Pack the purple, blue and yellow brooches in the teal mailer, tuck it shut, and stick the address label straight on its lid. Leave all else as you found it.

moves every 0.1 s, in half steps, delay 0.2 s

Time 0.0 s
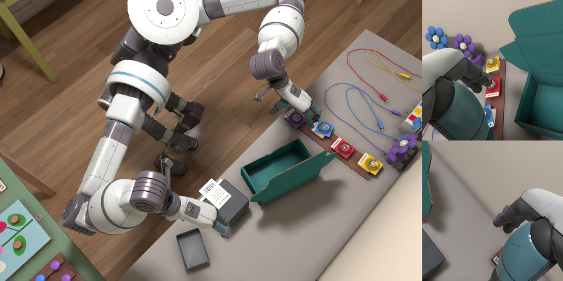C563 R479772319499600500594501466119t521486652i530630654m506630655e376799332 L556787415500600500406500534119t521514652i530370654m506370654e561754533

hold
B500501498
B499505492
B498510484
B497515475
B497520467
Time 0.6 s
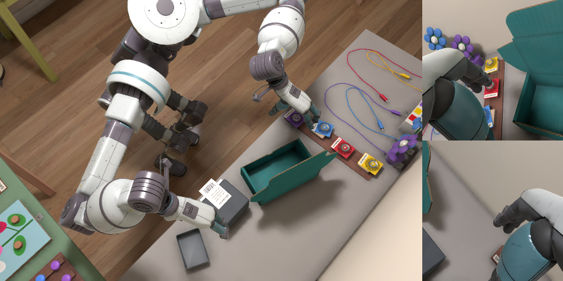C563 R475772319499600500593501464119t521486652i530630654m506630655e373799335 L554788413500600500407500536119t521514652i530370654m506370654e562754532

B496524459
B495528453
B495531447
B495534442
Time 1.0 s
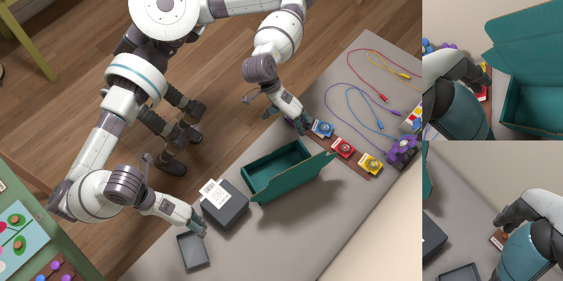C563 R456772323499600500589501454119t521486652i530630654m506630655e356799349 L545788407500600500411500547119t521514652i530370654m506370654e566754524

B495537438
B494539436
B494539434
B495539434
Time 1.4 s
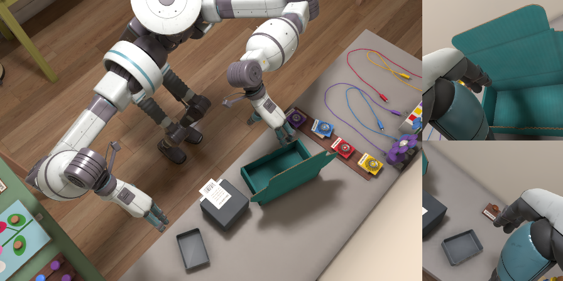C563 R427772332499600500579501439119t521486652i530630654m506630655e334799375 L529787399500600500421500561119t521514652i530370654m506370654e570754511

B495539434
B495539435
B494537438
B495535442
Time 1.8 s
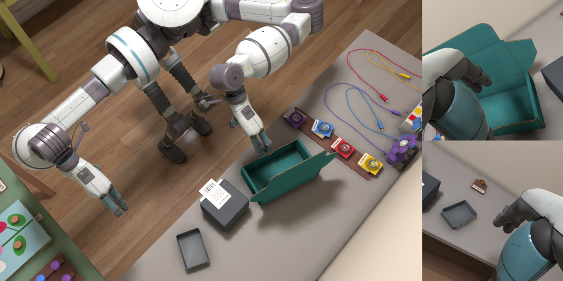C563 R398772347500600500566501425119t521486652i530630654m506630655e314799407 L511787394500600500434500575119t521514652i530370654m506370654e572754495

B495532447
B496528452
B496524459
B497520466
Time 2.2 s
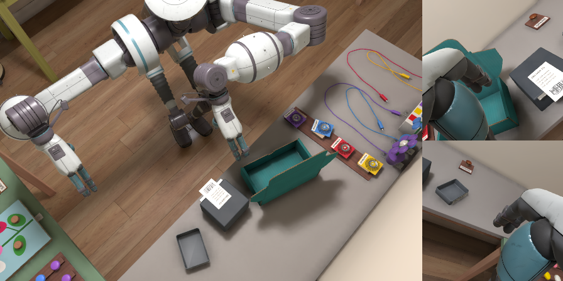C563 R377772364500600500554500416119t521486652i530630654m506630655e303799436 L496787392500600500447500585119t521514652i530370654m506370654e572754483

B497515474
B498510482
B499505491
hold
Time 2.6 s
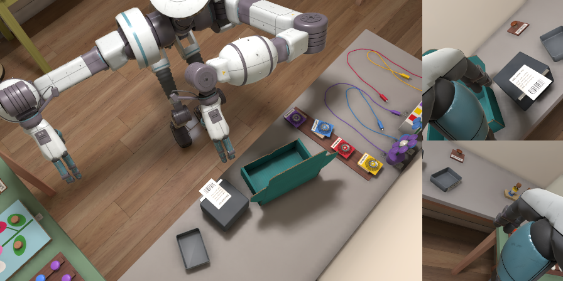C563 R367772374499600500547500411119t521486652i530630654m506630655e299799452 L488787392500600500454500589119t521514652i530370654m506370654e571754477

hold
hold
hold
hold
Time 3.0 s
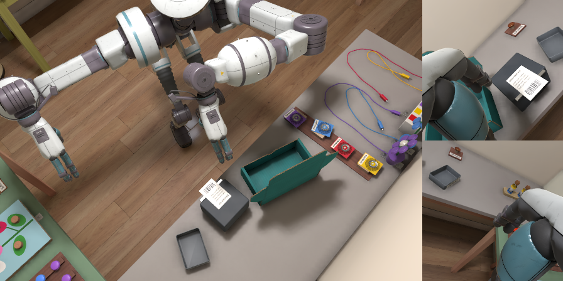C563 R366772373499600501546501411119t521486652i530630654m506630655e299799452 L487788392500600500454500589119t521514652i530370654m506370654e571754476

Le499512494
Le499536484
Le498552477
Le495558475
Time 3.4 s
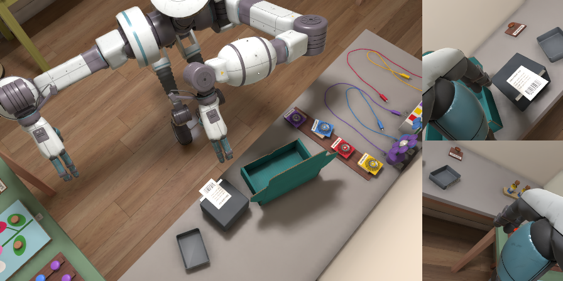C563 R366772374499600500546501411119t521486652i530630654m506630655e299799452 L487787392500600500454500589119t521514652i530370654m506370654e571757475

L498500500e495556476
Le493532484
hold
hold
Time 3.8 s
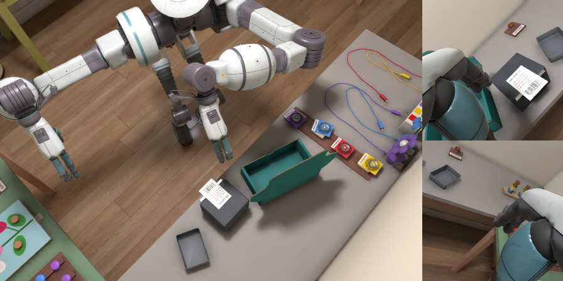C563 R366772374499600500546501411119t521486652i530630654m506630655e299799452 L487787392500600500454500589119t521514652i530370654m506370654e570767471

hold
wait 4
R502502498
R505502497500500498500
R505502497
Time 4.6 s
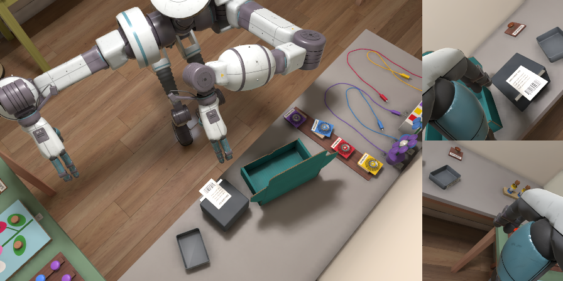C563 R366772374499600500546501411119t521486652i530630654m506630655e299799452 L487787392500600500454500589119t521514652i530370654m506370654e570767470

R505502495500500498500
R505502495498502498500e503506496
R507504493499502496500e505510493
R509504494e506512491
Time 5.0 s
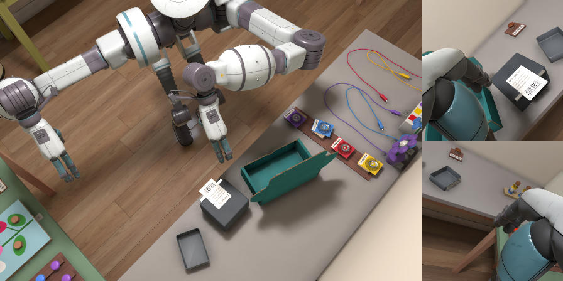C563 R367773373501600501546501411119t521486652i530630654m506630655e299799452 L487787392500600500454500589119t521514652i530370654m506370654e570767471

R512504492501500496500e503508495
R514504493501500496500e503506495
R514502491499500496500e506508491
R516504491499502494500e506510491
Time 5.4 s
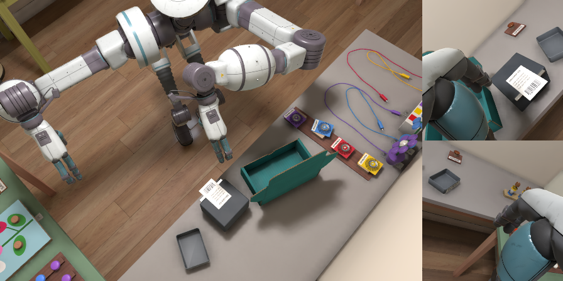C563 R369773371503600501545499411119t521486652i530630654m506630655e300800451 L487788392500600500454500589119t521514652i530370654m506370654e570767471

R516504489499502494500e506510491
R519504487499500494500e509506487
R521504488499500494500e509510487
R523504488499500494500e508506489
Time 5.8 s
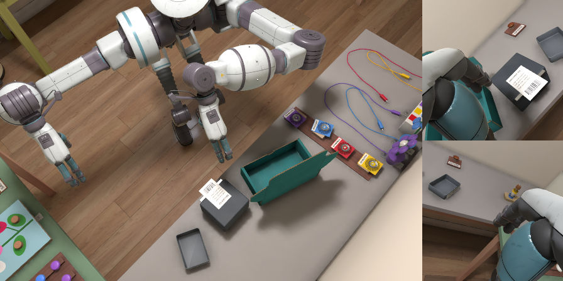C563 R373774369507600500544497410119t521486652i530630654m506630655e302802449 L487787392500600500454500589119t521514652i530370654m506370654e570767470

R525504489e511506484
R529504487499500496500e514506480
R531504486499498494500e514508480
R531504486e511506484
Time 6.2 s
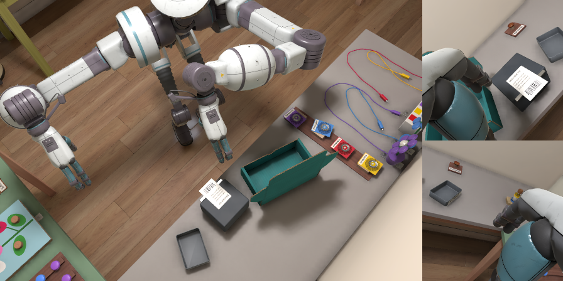C563 R378775367510599500544495410119t521486652i530630654m506630655e304803446 L487787392500600500454500589119t521514652i530370654m506370654e570767471

R533504486499498496500e514508480
R535500487497498495500e514506480
R537500487497498495500e516504479
R539500487497498495500e514500482
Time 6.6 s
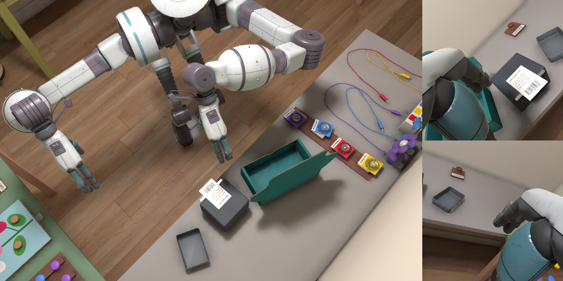C563 R385776364514599500545493411119t521486652i530630654m506630655e306804442 L487787392500600500454500589119t521514652i530370654m506370654e570767471

R541502488496496497500e514498482
R543502488e516498479
R543500488498494500500e519496475
R545500489496494499500e516494479
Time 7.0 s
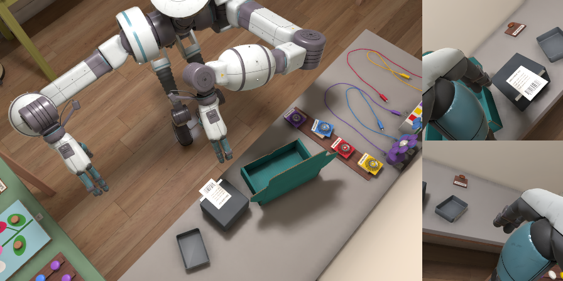C563 R393776362516599498547491412119t521486652i530630654m506630655e310804438 L487787392500600500454500589119t521514652i530370654m506370654e570767471

R545500491496494499500e514492482
R544498493496496499500e516490481
R544496493496496499500e513484484
R544496495496494501500e511486486
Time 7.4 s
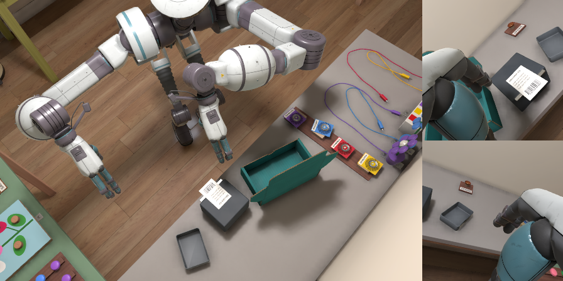C563 R402776359516599497550489414119t521486652i530630654m506630655e314802433 L487787392500600500454500589119t521514652i530370654m506370654e570767471

R542494494494494501500e513486484
R542496496496494501500e513488484
R540496496496496501500e513482486
R537494497496496501500e513482486
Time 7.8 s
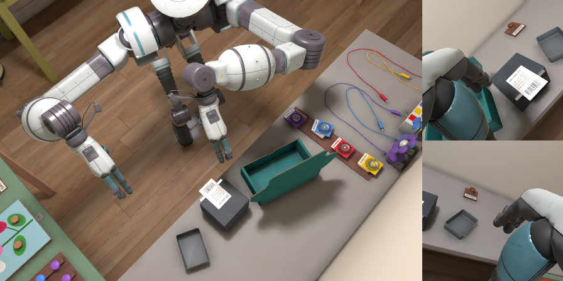C563 R411775358515599494553487417119t521486652i530630654m506630655e317799429 L487787392500600500454500589119t521514652i530370654m506370654e570767471

R535492497496496501500e513484486
R533494498496496501500e510482490
R531494498496496501500e510484490
R529494500496496501500e510486490
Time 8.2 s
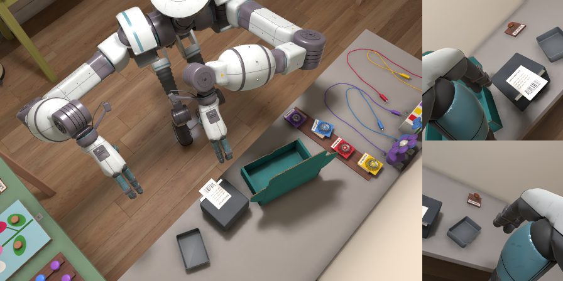C563 R419774357514599492556486419119t521486652i530630654m506630655e320795426 L487787392500600500454500589119t521514652i530370654m506370654e570767471

R527494499496498501500e510486490
R525492499496498501500e507484493
R522494500496498501500e507482495
R518494500496498501500e505484497 Le502504500
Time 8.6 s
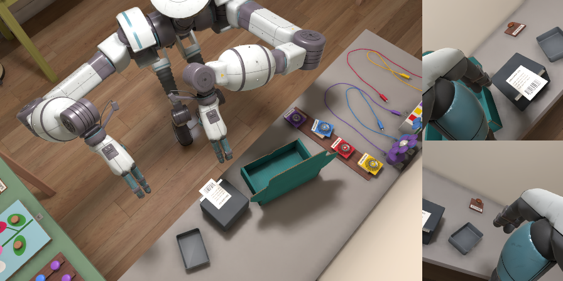C563 R424773357513599490558484420119t521486652i530630654m506630655e322792424 L487788392500600500454500589119t521514652i530370654m506370654e570767470

R516496501498498502500e505488495
R514498501498498502500e505492495
R513496498e505488497
R510496500498500502500e502490498
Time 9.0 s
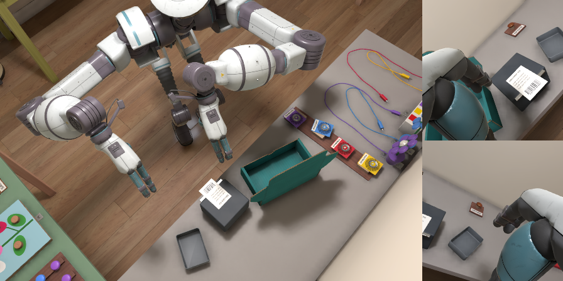C563 R428772357511599488560483421119t521486652i530630654m506630655e323790423 L487788392500600500454500589119t521514652i530370654m506370654e570768470

R506498501 L500500502
R504500501
R502500498
hold
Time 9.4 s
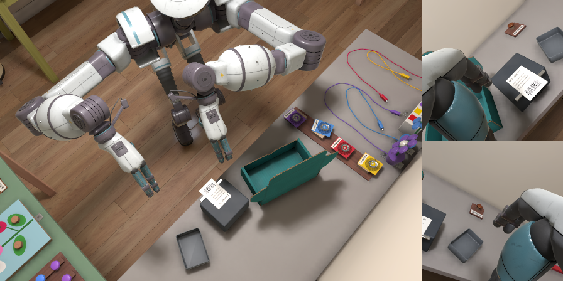C563 R430771357511598486560483422119t521486652i530630654m506630655e324788423 L487787392500600500454500589119t521514652i530370654m506370654e570768470

hold
hold
hold
Li499500500m500510500
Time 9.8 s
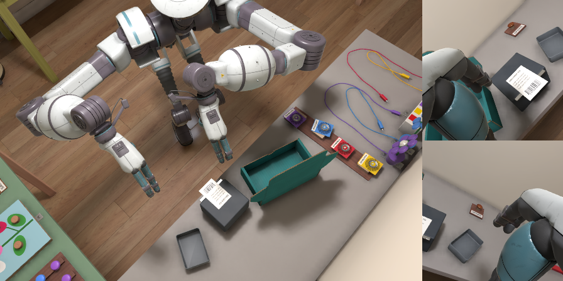C563 R430771357511598486560483422119t521486652i530630654m506630655e324788423 L487787392500600500454500589119t521514652i530370654m506370654e570768470

Li496500500m500536493
Li493500499m501564468
Li493500499m502561447
Lm503538448
hold
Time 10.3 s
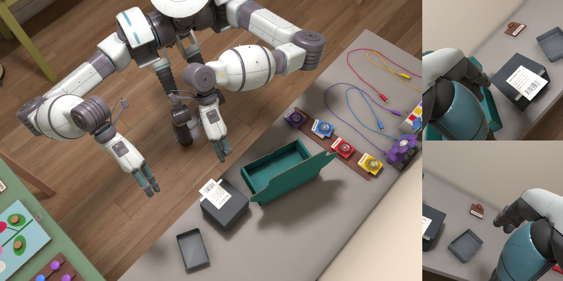C563 R430771357511598486560483422119t521486652i530630654m506630655e324788423 L487787392500600500454500589097t521514652i525371653m506421637e570768470

hold
Lm500501496
hold
hold
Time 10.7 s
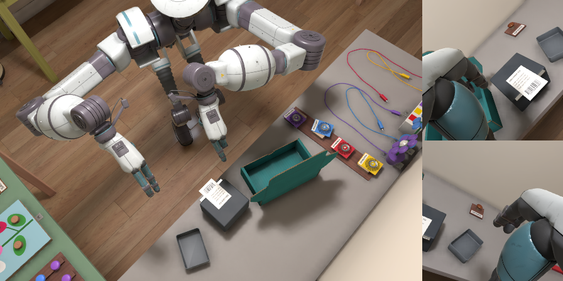C563 R430771357511598486560483422119t521486652i530630654m506630655e324788423 L487787392500600500454500589086t522514652i522371653m508445594e570768470

Ri499500500m500494500
Ri496500500m500465495
Ri493500499m501435470
Ri493500499m502436449
Rm503461446
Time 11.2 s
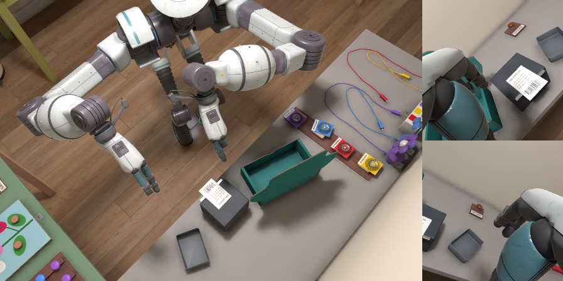C563 R430771357511598486560483422105t521486652i526629653m505594648e324788423 L487787392500600500454500589086t522514652i522371653m508445593e570768470

Rm502486466
hold
Rm500499496
hold
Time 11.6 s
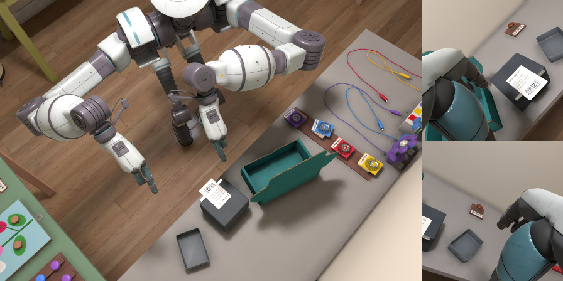C563 R430771357511598486560483422085t521486652i522629653m508555594e324788423 L487787392500600500454500589086t522514652i522371653m508445593e570768470

Rm500500499
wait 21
R504500501t500503501i500490502 L514504511498506498500t500497501i500510502e516482520
R509500504t500507501i500486502 L529510526499514494500t500493501i500514502e538470542
R519500508t500510501i500484501 L555514550498524489500t500490501i500516501e568484567
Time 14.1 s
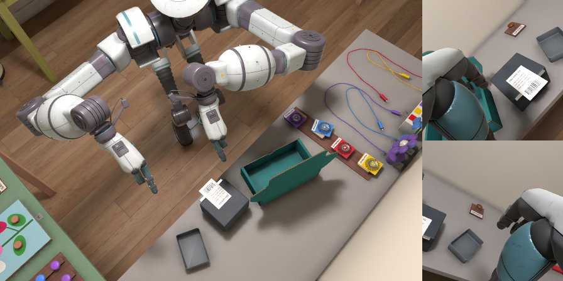C563 R430771357511598486560483422084t521487652i522628653m508554593e324788423 L488788393501600500455501589084t522513652i522372653m508445593e571767472

R526498511t500511500i500488500 L576520568498532487500t500489500i500506500e589514583
R536500513t500510500i500489500 L590526581497538485500t499490500i499505500e600532600
R544500517500498500500t500510500i500490500 L593528584497542483500t500498501i500505501e598536611
R551500518t500511500i500489500e529496477 L593526584498542481500t500491502i500513501m500500497
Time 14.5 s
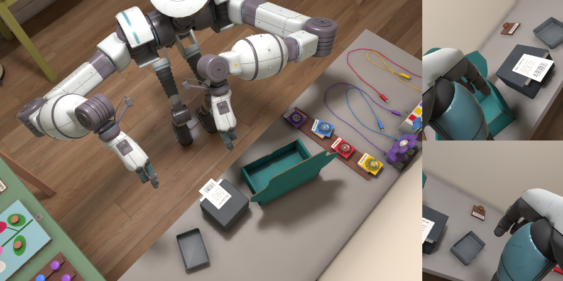C563 R435771359511598486560483422062t522499653i522609654m508554593e327788420 L502792405510599496475506597064t522501653i522386654m508445593e588767488

R553500521t500511500i500489500e531492476 L593528584500542482500t500496500i500501500m500501500e585560625
R557498522t500512500i500489500 L593526586499542484500t500495500i500503500m500500499e578562632
R557502522t500512500i501489500 L595532586499542484500t500488500i501509500m500500497e569554646
R559500522t500511500i500496500 L595528584497542483500t500503499i500496499m500500501
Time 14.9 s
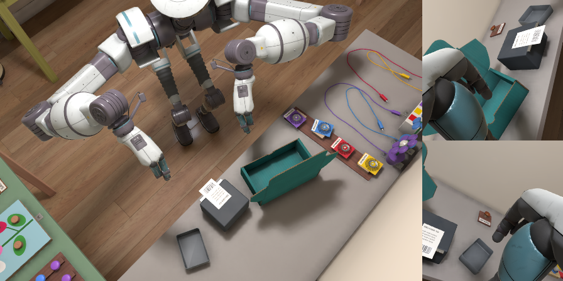C563 R446771363511598486560483422042t522512653i522595654m508554593e333787416 L521798423521597490507509599055t522495654i521393655m508446592e605778514

R555502521t500510500i500496500 L595530586500542482500t500504499i500494499
R555500521t500505500i499500500 L593528584500540482500t500506499
R555500521t500504499i501492499m500500499 L591532577499540484500i500496500e520530675
R551500518t500499500i500499500m500500501 L582542557497540485500
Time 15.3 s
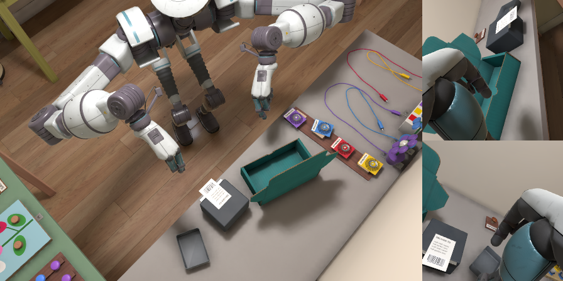C563 R458771367511598486560482422027t521524653i522590655m508554593e341786410 L541803440530593480537508593057t521496653i522390654m508446593e616787548

R545500517t500502500i500498500m500500501 L573552535497538485500
R538502514i500499500m500500501 L561564510499536485500
R529502508t501512498i502488498m500500497 L550566494499532485500
R519502506t500501500i500500501m500501500 L537554489500524488500
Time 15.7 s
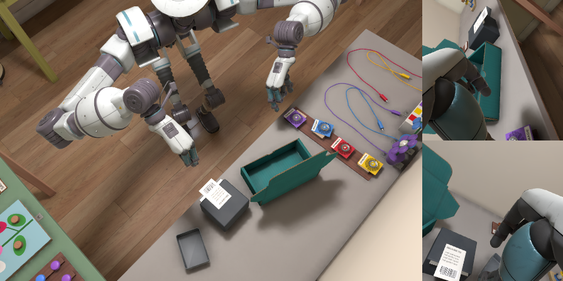C563 R467771371511598486560483422024t522526653i522587654m509554593e349785406 L556814449534589469562504579057t521495653i522389655m508446593e616792575

R511500504t499500500i500501500 L522534492500516492500
Rt499497501i498507501m500500502 L511514496
Ri499503500 L502506500
R500500500 L500500500500500500500
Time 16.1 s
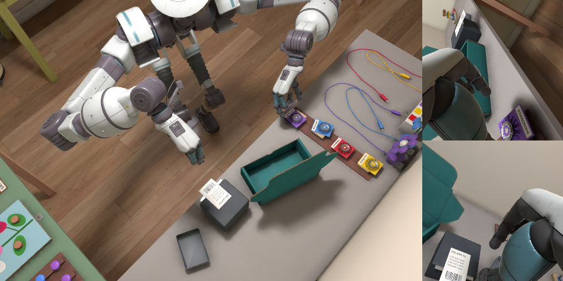C563 R470772372511598486560483422021t521529653i523585654m509555593e352784405 L562822447535587464571500570057t521495653i522389655m508446593e615795579

hold
L500500500
L500504500
L509518496500504500500
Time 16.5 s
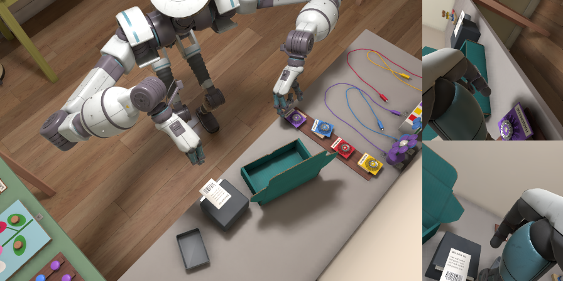C563 R470772372511598486560483422022t521529653i522587655m509554594e352784405 L562822447535587464571500570057t521495653i522389655m508446593e615795579

L520534492500506500500
L525548487500506500500
L526554483500504500500
L520546484
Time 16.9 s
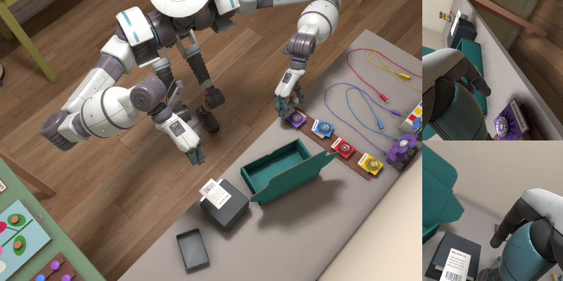C563 R470772372511598486560483422022t521529653i522587655m509554594e352784405 L565828445534587463573500568057t521495653i522389655m508446593e615797580

L515534487
L507518493
hold
hold
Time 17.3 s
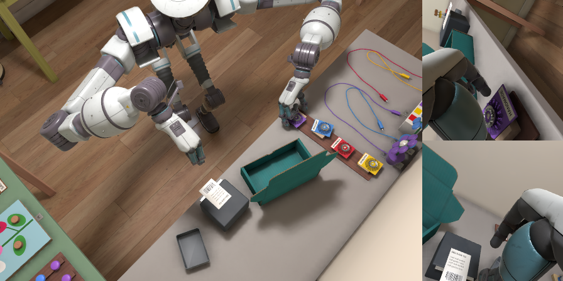C563 R470772372511598486560483422022t521529653i522587655m509554594e352784405 L569835442534587463574500567057t521495653i522389655m508446593e615799580

hold
Lt500498500i500502500
L502500502t500494500i500506500
L504500503
Lt500495500i500506500
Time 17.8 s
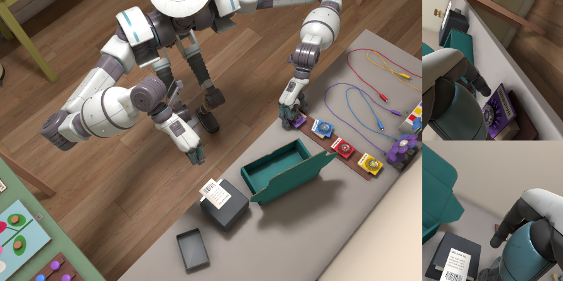C563 R470772372511598486560483422022t521529653i522587655m509554594e352784405 L569835442534587463574500567055t521493653i522391655m508446593e615799580

L502498502t500496500i500505500
L502500502t500496500i500505500
Lt500496500i500505500
L502500500t500496500i500505500
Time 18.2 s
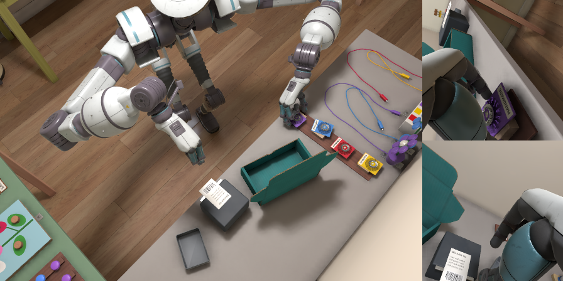C563 R470772372511598486560483422022t521529653i522587655m509554594e352784405 L569835443534587463574500567045t522488653i522398655m508446593e615799581

Lt500496500i500505500
Lt500496500i500505500
Lt500496500i500505500
Lt500496500i500505500
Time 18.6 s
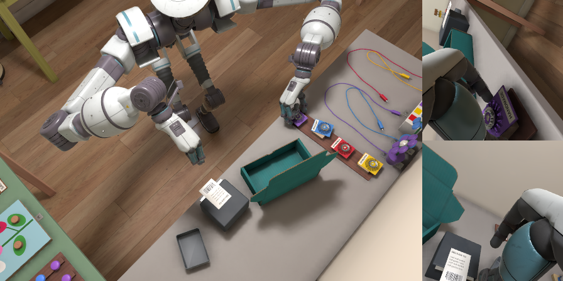C563 R470772372511598486560483422022t521529653i522587655m509554594e352784405 L569835443534587463574500567038t522483653i522404655m508446593e615799581

Lt500501500i499500500
Lt500497500i500503500m500500499
Lt500496500i500504500m500500496
Lt500494500
Li501505499m500500496
L500492502t501494499i501506499m500500496e501492504
